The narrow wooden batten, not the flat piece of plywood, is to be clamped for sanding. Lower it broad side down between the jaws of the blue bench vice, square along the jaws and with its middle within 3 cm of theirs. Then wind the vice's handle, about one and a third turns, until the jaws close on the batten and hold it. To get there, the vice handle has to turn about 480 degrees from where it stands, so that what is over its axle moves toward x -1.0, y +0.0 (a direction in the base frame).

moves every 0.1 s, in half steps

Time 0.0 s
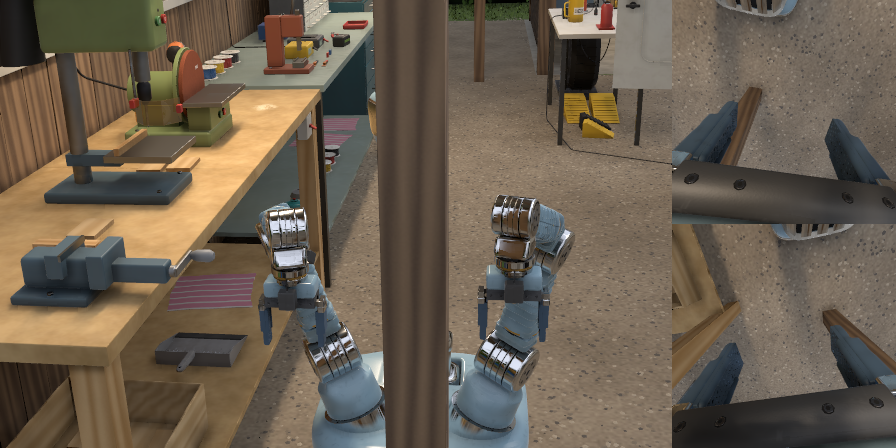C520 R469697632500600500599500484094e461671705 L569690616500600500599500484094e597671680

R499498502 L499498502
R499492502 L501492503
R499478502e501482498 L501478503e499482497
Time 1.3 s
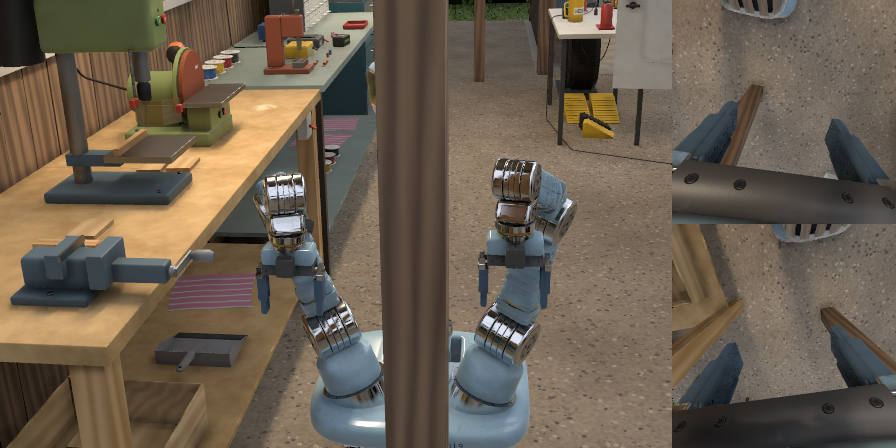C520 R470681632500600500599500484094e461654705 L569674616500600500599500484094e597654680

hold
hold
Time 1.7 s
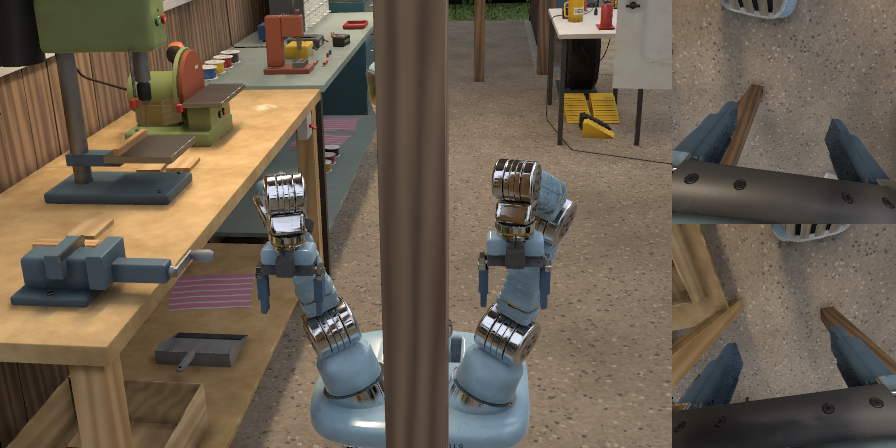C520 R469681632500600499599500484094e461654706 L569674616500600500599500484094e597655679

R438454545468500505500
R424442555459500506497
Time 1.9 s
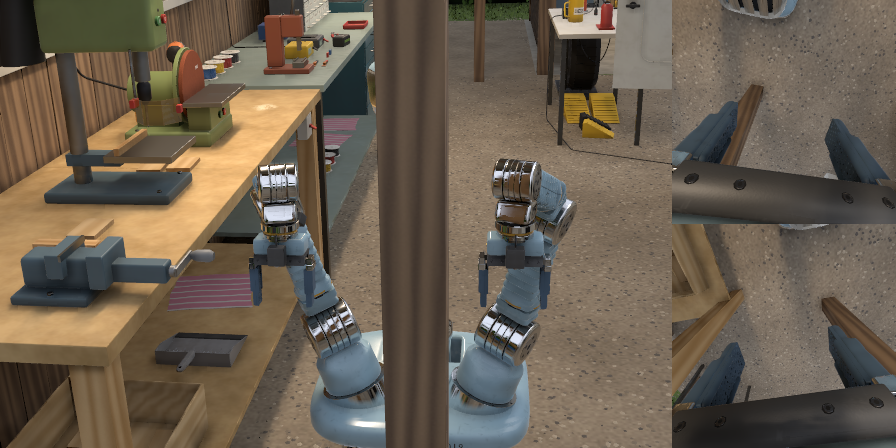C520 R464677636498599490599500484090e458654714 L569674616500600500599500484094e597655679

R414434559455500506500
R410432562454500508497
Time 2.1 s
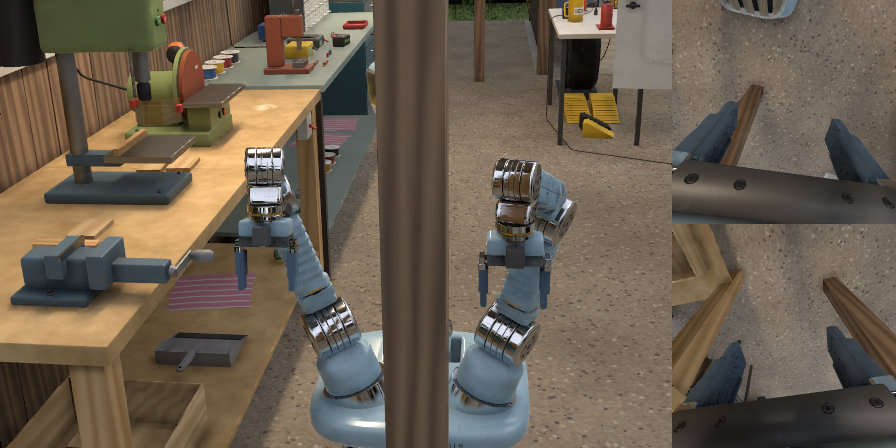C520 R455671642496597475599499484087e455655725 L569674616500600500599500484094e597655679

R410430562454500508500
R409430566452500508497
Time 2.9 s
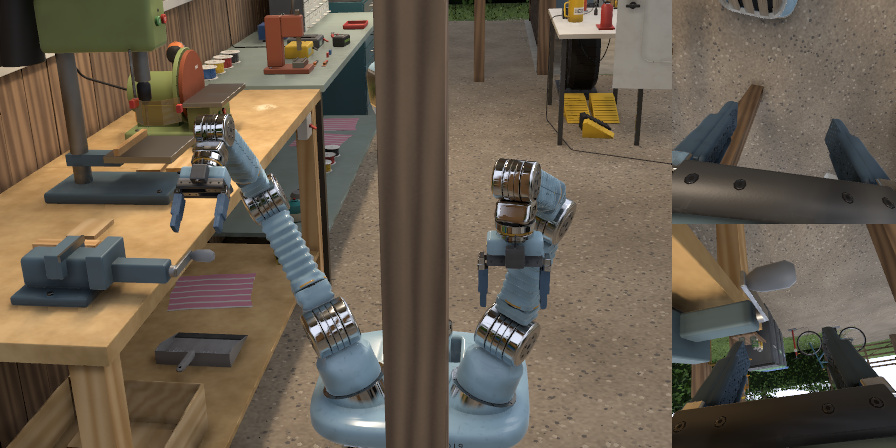C520 R419650667485564424598499480078e447669763 L569674616500600500599500484094e597655679

R418490563494558504500
R420498564497564501500
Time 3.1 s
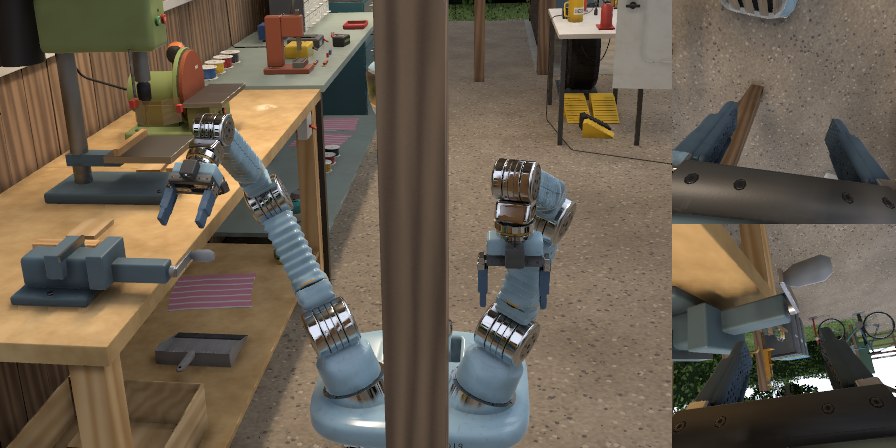C520 R411649673471561426593500464073e450670767 L569674616500600500599500484094e597655679

R420506566500568500500
R421510567500568500496
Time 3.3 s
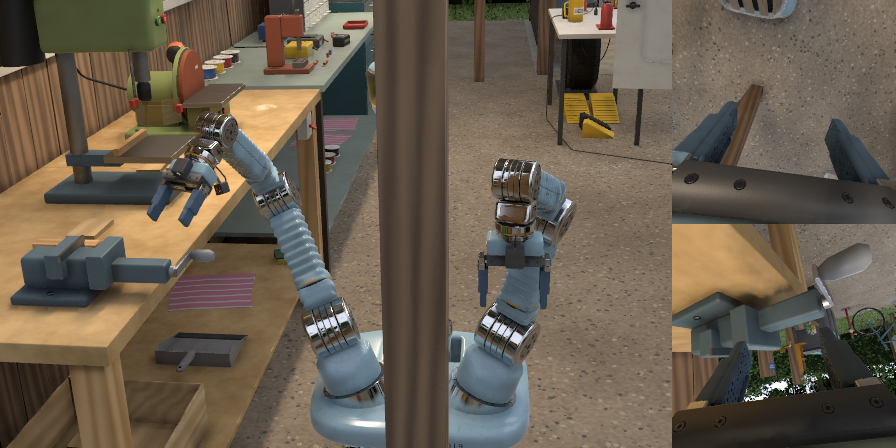C520 R403650679456561434583499444073e455669769 L569674616500600500599500484094e597655679

R421516568502568501500
R422518571502568501500
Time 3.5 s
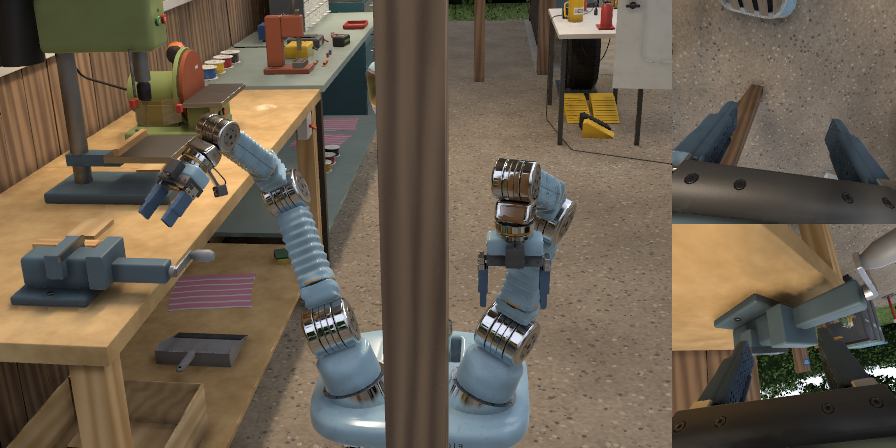C520 R395651686443561446568499427069e461667769 L569674616500600500599500484094e597655679

R421522573502568501500e539480487
R423522574499568502496
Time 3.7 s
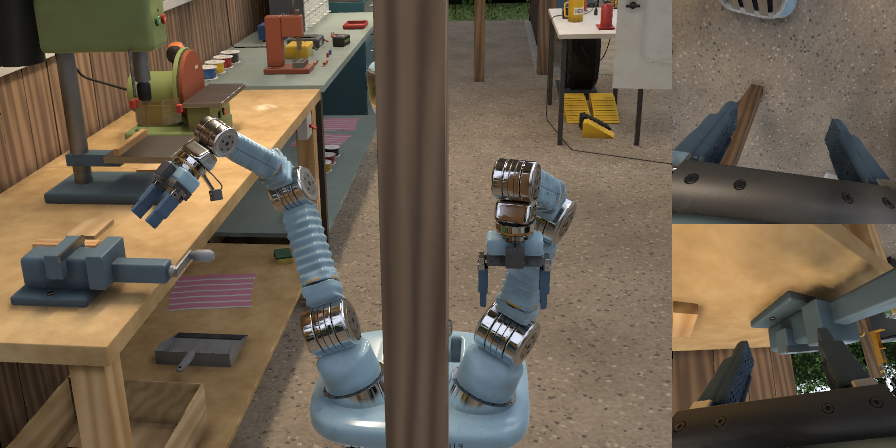C520 R388654693432562460550500414069e465665768 L569674616500600500599500484094e597655679

R424524572499566502500
R426524572500566500500
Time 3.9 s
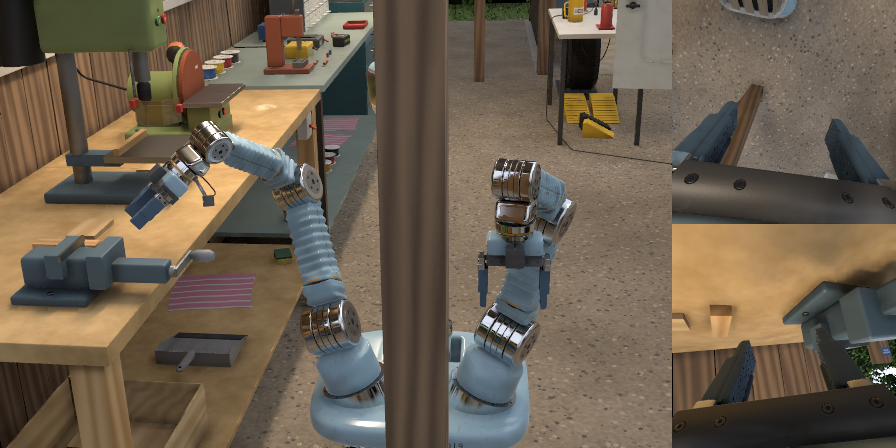C520 R380656699425561476531499405065e468663766 L569674616500600500599500484094e597655679

R431522570500564500500
R439520565500560500497
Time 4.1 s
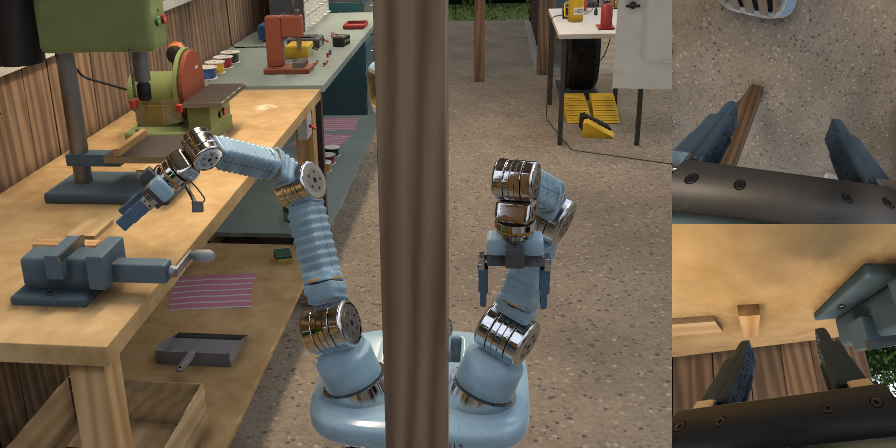C520 R373658706421561492510499400065e469660761 L569674616500600500599500484094e597654679

R452516553502548501500
R464510538502534501500
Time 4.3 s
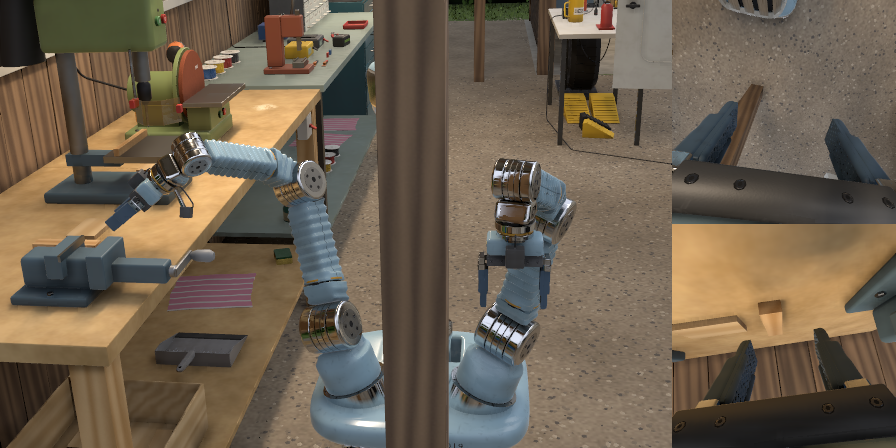C520 R369660711421561503496499400062e469658756 L569674616500600500599500484094e597655679

R481504521500520500500
hold
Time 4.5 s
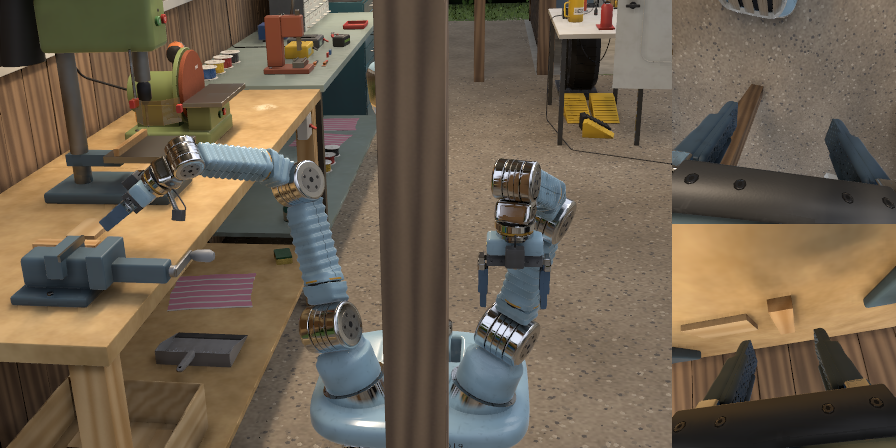C520 R366661714422561512485500401062e468657754 L569674616500600500599500484094e597655679

hold
hold
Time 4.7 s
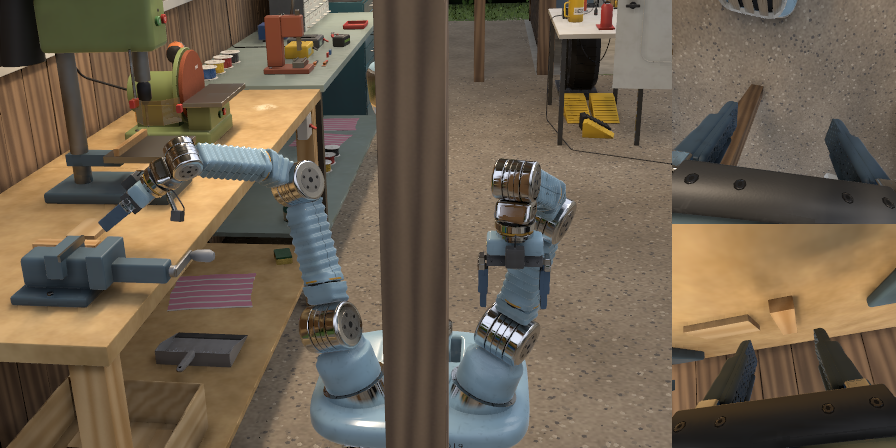C520 R366661714422561513484500401062e468657753 L569674616500600500599500484094e597655679

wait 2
R501494503
R503492503
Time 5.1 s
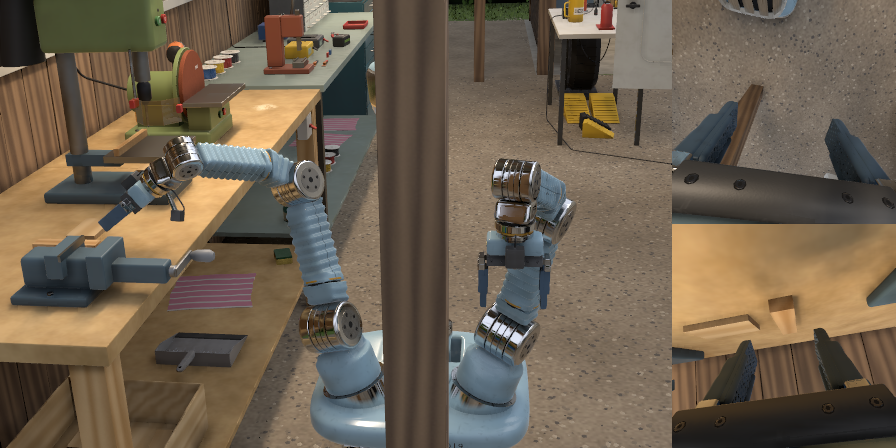C520 R366661714422561513484500401062e468657753 L569674616500600500599500484094e597655679

hold
hold
hold
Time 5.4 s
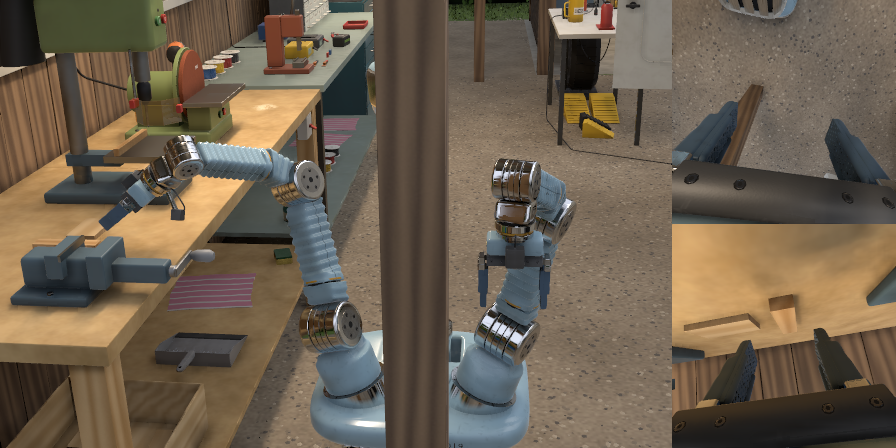C520 R366661714422561513484500401062e468657753 L569674616500600500599500484094e597655679

R482514504
R461530507
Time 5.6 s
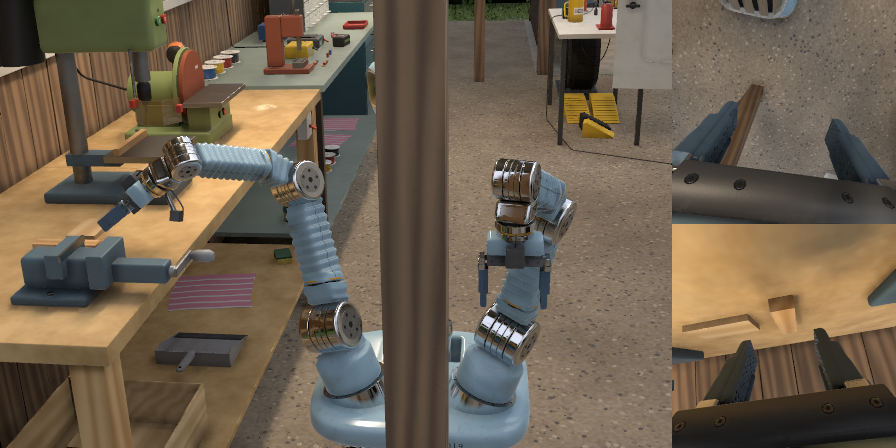C520 R364663714422561513484500401062e468657753 L569674616500600500599500484094e597655679

R448542508
R450542509
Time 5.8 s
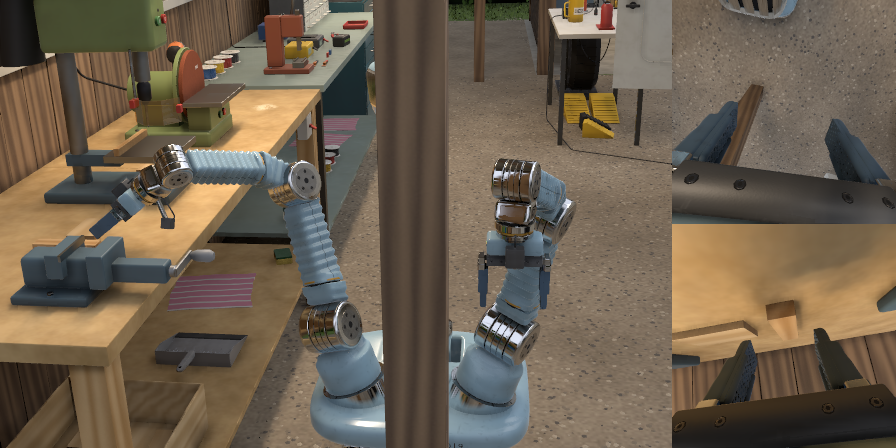C520 R359667715422561513483500401062e466657752 L569674616500600500599500484094e597655679

R459540508500498500500
R470534506
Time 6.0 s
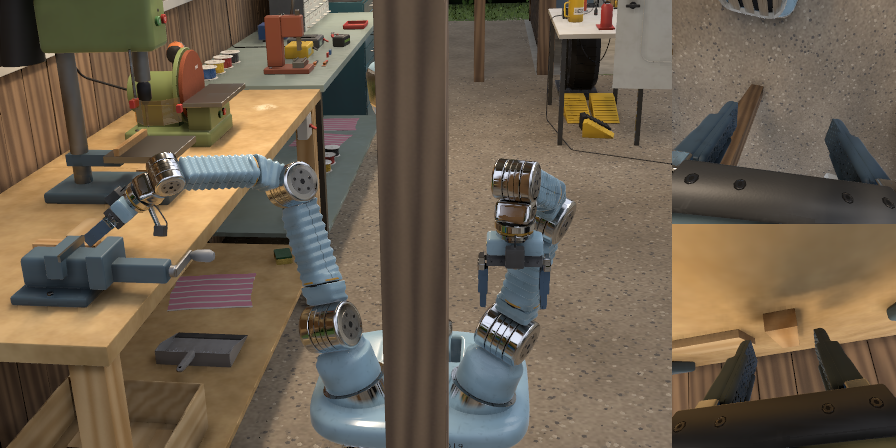C520 R354671716422561513484500401062e465656751 L569674616500600500599500484094e597655679

R479528505
R483522504500500500500
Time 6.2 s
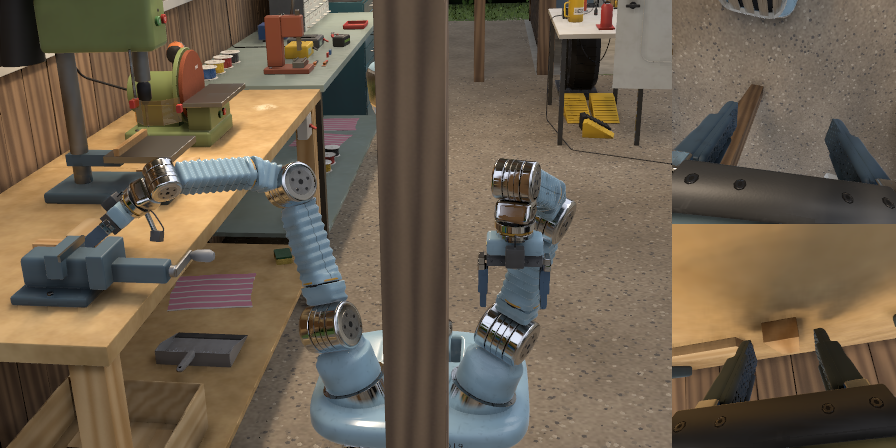C520 R353673716422561512484500401062e464656750 L569674616500600500599500484094e597655679

R492514503
R499504504
